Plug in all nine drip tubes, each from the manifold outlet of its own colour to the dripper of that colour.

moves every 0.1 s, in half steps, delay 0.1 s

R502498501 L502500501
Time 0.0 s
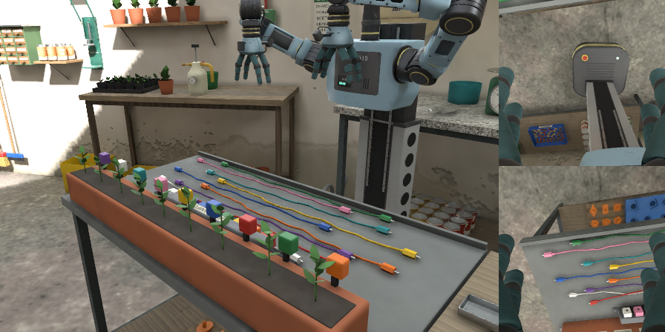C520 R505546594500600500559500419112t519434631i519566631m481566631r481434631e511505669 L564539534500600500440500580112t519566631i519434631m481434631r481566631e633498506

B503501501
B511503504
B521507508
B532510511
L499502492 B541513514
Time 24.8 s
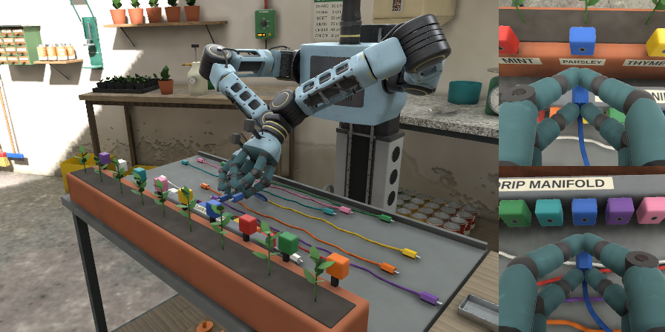C520 R485606486444564447431500572000t519497630i519505632m481510631r481494631e477531568 L495587447447566447429501571000t519502629i519493631m481490630r481506630e590516458

hold
hold
L500500503
hold
hold
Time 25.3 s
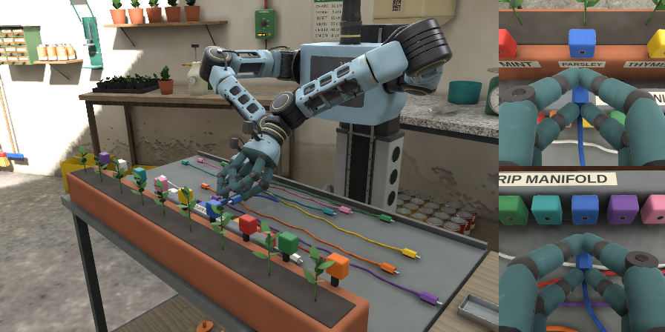C520 R485607486445564447430499572000t519497630i519505632m481510631r481494631e477532568 L495587446447566447430501572000t519502629i519493631m481490630r481506630e591516458

hold
R499498502 L500498503
L499498504
hold
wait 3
R495496497 L495498494502500501500
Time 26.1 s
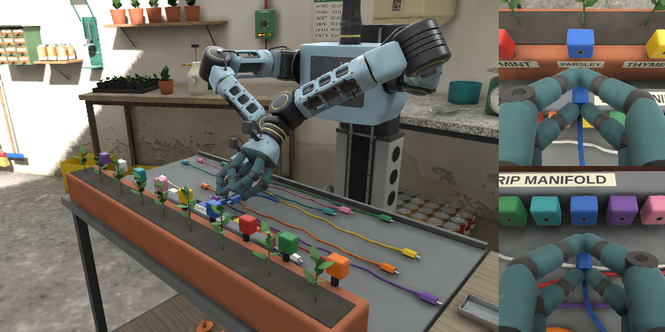C520 R484607486445564447430499572000t519497630i519505632m481510631r481494631e476532568 L495587447447566447430501571000t519502629i519493631m481490630r481506630e590516458

R487494491498500499500 L488498486
R481496485 L481498482
R481498482 L481498482
R481498482 L483500483
R483498483 L483500483499500502500
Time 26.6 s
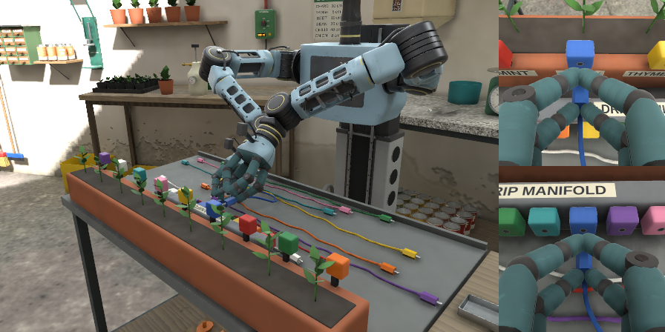C520 R481607483445564446430500572000t519497630i519505632m481510631r481494631e476532568 L491587443446566448430500572000t519502629i519493631m481490630r481506630e589518459

R483500483500500500500 L484500481
R483502483 L483502483
R481504482 L481502482
R478506480 L477504477
R474506477 L477506474
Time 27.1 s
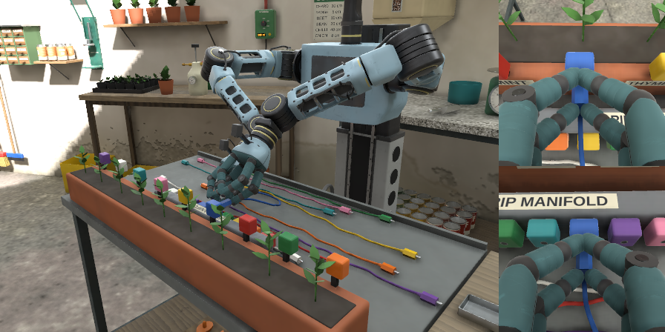C520 R479607481445565447430500572000t519497630i519505632m481510631r481494631e477533567 L489587441446566448430500572000t519502629i519493631m481490630r481506630e587519459

R474506474 L475506473
L475508473
L479510478
R486504488 L488506486
R493502495e501494498 L495502494
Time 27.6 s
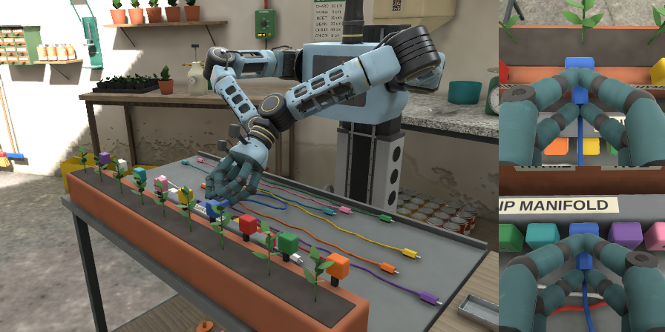C520 R478606480446565447430500572000t519497630i519505632m481510631r481494631e477533567 L488587440446567448430500572000t519502629i519493631m481490630r481506630e585520460

R500500503 L503500500
R507498507 L508500506
R507498507 L510498507
R507498507 L507498507
hold
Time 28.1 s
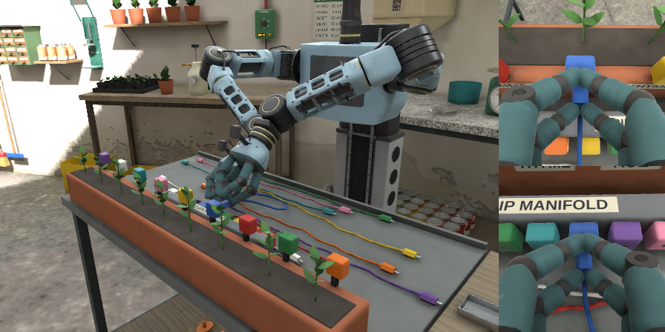C520 R478606480445565447430500572000t519497630i519505632m481510631r481494631e477532567 L488587441446566448430500571000t519502629i519493631m481490630r481506630e587519459

hold
hold
R504498505t500529477i500456455m500455459r500542458 L502496504t500472477i500544457m500543461r500458459
R502498504t500511491i500476481m500474482r500523482 Lt500490492i500525482m500525484r500477483
Rt500486500i500508497m500504497r500492498 Lt500515501i500493498m500496499r500507499
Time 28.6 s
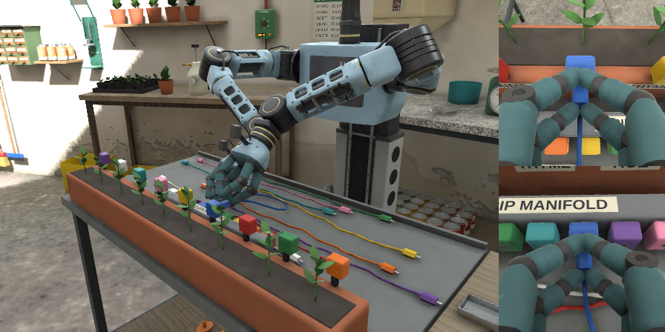C520 R478606480445564446430500572000t519496629i519505631m481510631r481494631e477532567 L488587441446566447430500571000t519503629i519494631m481490630r481507631e587519459

R505496506t500478502i500521500m500516500r500480500 L505494506t500523502i500480501m500484501r500519501
R519484518m500519501r500478501 L517484517i500479502m500480501r500522501
R529468528m500515502r500484502 L529470528m500485501r500516501e516474501
R536452535500504500500m500506500r500494500 L535464534500494500500m500494500r500506500
R537440538500510500500m500501500r500499500 L535464534500488500500
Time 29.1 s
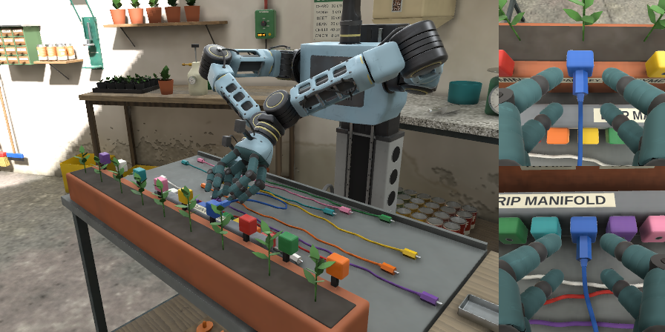C520 R482602484445564447430500572034t519474631i519525631m481527631r481473631e476529569 L492583444446565447430500571035t519526631i519475631m481473631r481527631e590515459

R535422541500520500500m500499500 L534468531500478500500m500501500
R528412544500528500500e509452501 L536476525500470500500
R508418547500536500500 L544486514500460500500
R487438550502540501500 L550496501500454497500
R462462551502544501500 L558502490500450497500
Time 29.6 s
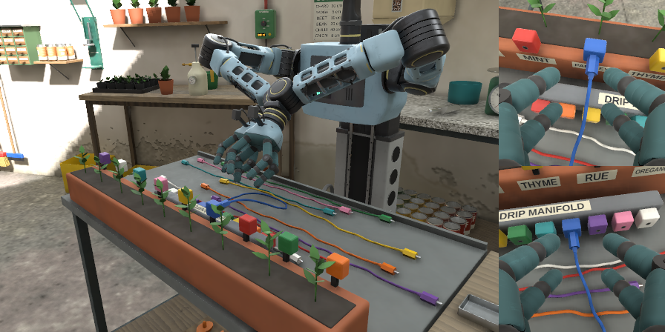C520 R486588492437564456443501582035t519474631i519526631m481526631r481473631e477522570 L500579448457565438418499557036t519526631i519474631m481474631r481527631e590512460

R442480552502548501500 L561506482498450499500
R432492552500548500500 L564508479498448499500
R427498552500548500500 L566512475498448499500
R427502552500548500500 L565512473498448499500
R426504551502546501500 L567514471500448500500
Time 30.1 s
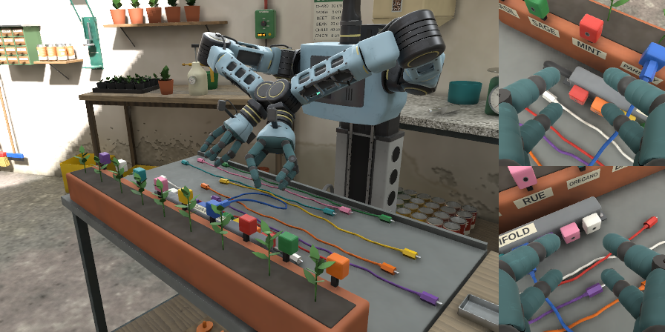C520 R472585504426565481476501597035t519474631i519526631m481526631r481473631e475521575 L514581443484565426402500521036t519526631i519474631m481474631r481527631e588513461

R426504551502546501500 L567512471500448500500
R426504551502546501500 L567512471498448499500e496508499
R426502551500546500500 L568512472498450499500
R426502551500546500500 L565512473498450499500
R426504551500546500500 L565516473498450499500
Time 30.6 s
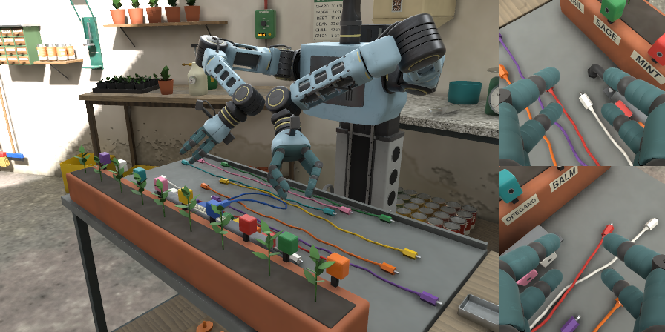C520 R456586515424565507509500600035t519474631i519526631m481526631r481473631e473524579 L528584436512565425401500485036t519526631i519474631m481474631r481527631e589514460

R427508549502546501500 L561520472498448499500
R431518542502546501500 L555528473498450499500
R442530535500544503500 L547536474500450500500
R454552521499542502500 L532556478500452500500
R467570509499540502500 L518572481500452500500
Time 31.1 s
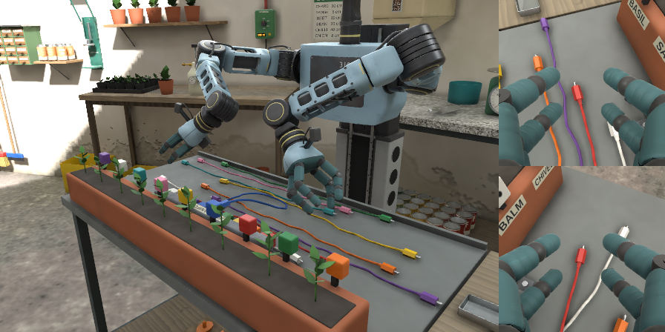C520 R442591524430564531541500591035t519474631i519526631m481526631r481473631e472529578 L539590430538565434413500450036t519526631i519474631m481474631r481527631e587521458

R480576501500534500500 L506578487498460499500
R488570496500526500500 L499570492498468499500
R495546497500516500500 L498546496
L500522500
hold
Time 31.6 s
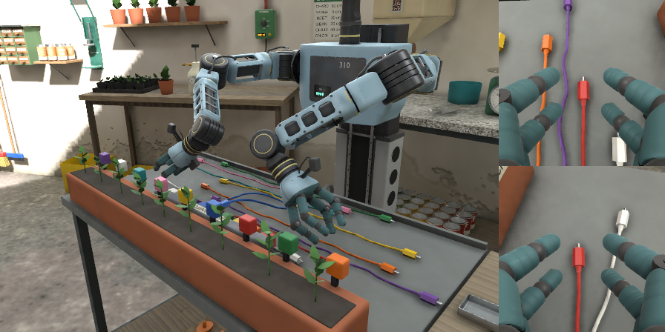C520 R439603523437564544557499582035t519474631i519526631m481526631r481473631e475538570 L540603428552564443426500433036t519526631i519474631m481474631r481527631e579531461

hold
hold
hold
L502498501500498500500
R500500503t500505500i500495500m500495500r500504500 L503500500t500495500i500506500m500505500r500495500
R494512505499500502500 L506512495
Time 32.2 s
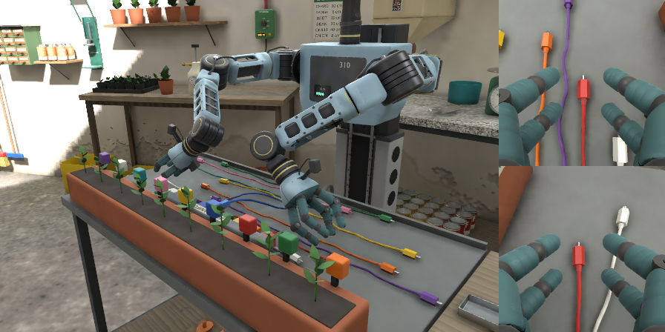C520 R439603523437564544557499582035t519474631i519526631m481526631r481473631e475538570 L540603428552564443426500433036t519526631i519474631m481474631r481527631e579531461

R488526506t500506500i500495500m500495500r500504500 L508526489t500495500i500506500m500505500r500495500
R483538507499498502500t500506500i500495500m500495500r500504500 L511538484t500494500i500506500m500505500r500495500
R483542507t500506500i500495500m500495500r500504500 L511544484t500495500i500506500m500505500r500495500
R487542508t500506500i500495500m500495500r500504500 L510542485t500494500i500506500m500505500r500495500
R491536506t500506500i500495500m500495500r500504500 L509538491t500494500i500506500m500505500r500495500
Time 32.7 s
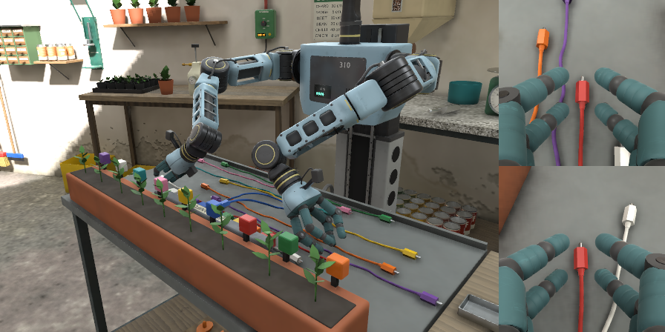C520 R436610525436564543556500583018t519484631i519518631m481518631r481480631e475541570 L541610426552564444426500432017t519517631i519483631m481482631r481519631e579536461

R495526504t500506500i500495500m500495500r500504500 L505528496t500494500i500506500m500505500r500495500
R499518502t500506500i500495500m500495500r500504500 L503520500t500494500i500506500m500505500r500495500
R502510501t500506500i500495500m500495500r500504500 Lt500494500i500506500m500505500r500495500
Rt500506500i500495500m500495500r500504500 Lt500494500i500506500m500505500r500495500
Ri500495500m500495500r500504501 L503500502i500505500m500505500r500495500
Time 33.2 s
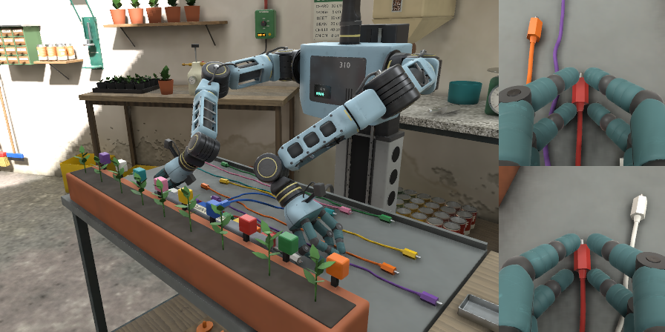C520 R435615525436564543556500583001t519493631i519511631m481512631r481485631e476544570 L542615425552564443426500432000t519507631i519492631m481489631r481512631e578539461

Ri500495500m500495500r500504501 Lm500505500r500495500
Ri500495500m500494500r500505501 Lt500497499i500504498m500502499r500498499
Rt500501499r500506499 Lt500488494i500518491m500516492r500483492
Rt500504498i500496498m500496498r500504498 Lt500475485i500535475m500533477r500466477
Rt500516492i500478488m500479488r500521489 Lt500466473i500546455m500544458r500455458
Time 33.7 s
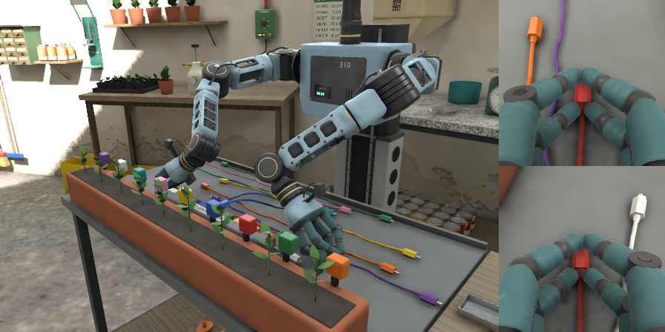C520 R436614525436564543556500583000t519494632i519508632m481509632r481489632e476544569 L542615425552564443426500433000t519505631i519494632m481492631r481509631e578539461

Rt500528482i500462470m500462471r500538472 Lt500465471i500547450m500546453r500453453
Rt500536470i500453450m500453451r500548452 Li500547449
Ri500453450m500453451
hold
Rt500533472
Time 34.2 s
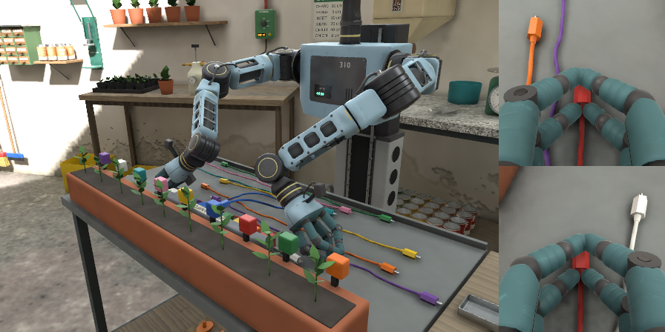C520 R435615525436564543556500583000t519498630i519507632m481507631r481490631e476544569 L542615425552564443426500433000t519503630i519494632m481492631r481509631e579539461

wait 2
R514488512e495484507 L511484512
R524474522 L522468525
R534460531 L530452533
R541456539500498500500 L537446541502502501500
R550460547 L546450546502504501500
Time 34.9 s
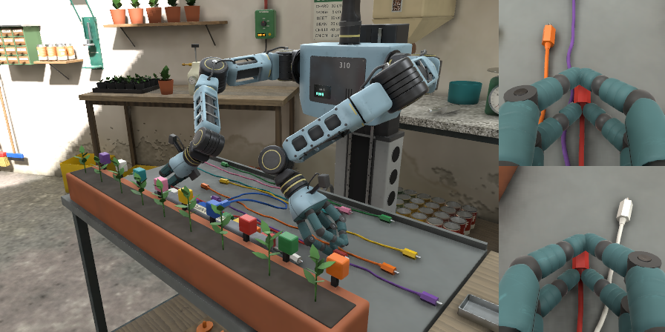C520 R440610529436564542555501583000t519498630i519507632m481507631r481490631e473539574 L546609429551564443426500433000t519503630i519494632m481492631r481509631e583533458

R559464556498494499500 L553458554502506501500e543454484
R570466571498492499500 L563466563500508500500
R581466583498490499500 L573470573500512500500
R590468592498488499500 L580472580500514500500
R595468595497486500500 L587474582502514501500
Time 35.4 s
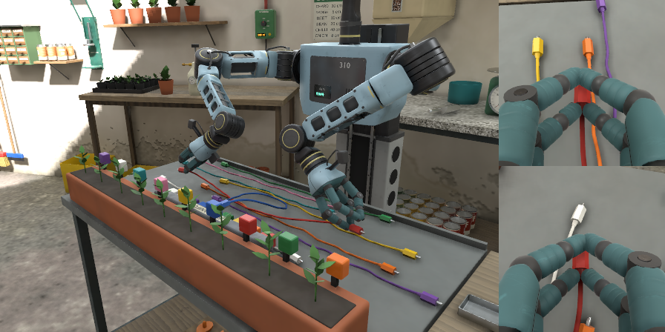C520 R455603543433565536549502587000t519498630i519507632m481507631r481490631e469533587 L559601442546565439421499439000t519503630i519494632m481492631r481509631e594524455

R595468595496486499500 L587474582502514501500
R591468593497486498500e494482557 L585474581502516501500
R580466580497484498500e500468542 L580472578502520501500
R566464559496480499500e502464533 L570468568502524501500
R535462512494474498500e504462522 L536464535500532503500
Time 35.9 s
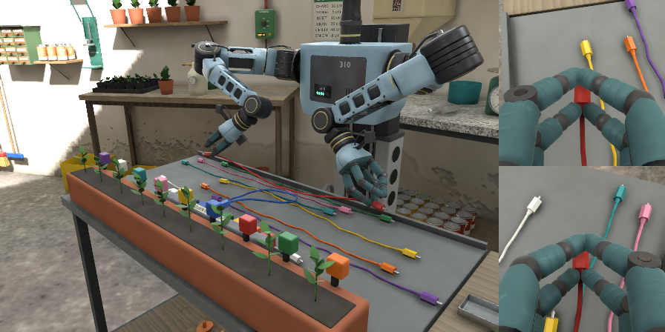C520 R472596559430567525538506592000t519498630i519507632m481507631r481490631e467527599 L575596458535566434413498451000t519503630i519494632m481492631r481509631e605519453

R505460469491466499500 L498462499500538503500
R485460438491460499500 L464462468499544504500
R478462426490458498500 L446462452501546506500
R483462427488458499500 L442462447501548506500
R487462428488458499500e504492529 L442462450501550506500e568494504
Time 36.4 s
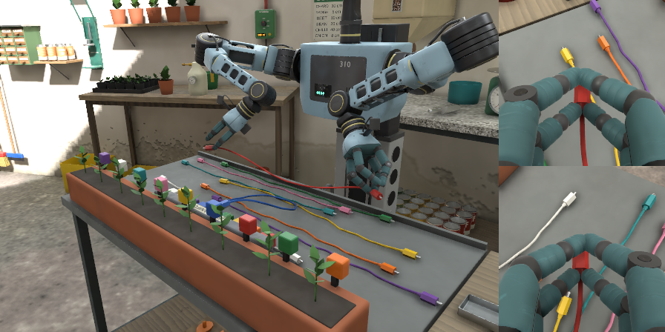C520 R471588549427569501512511599000t519498630i519507632m481507631r481490631e468521604 L569588453512568428402495479000t519503630i519494632m481492631r481509631e616513453

R499466431488458499500 L444466454500550507500e576520499
R512470430488460499500 L448470459500550507500e583538497
R535476425488460499500 L455474466500546507500e577548498
R562482419488460499500 L461478473500542507500e568546501
R584492417488462499500 L468484480500538507500e558544504
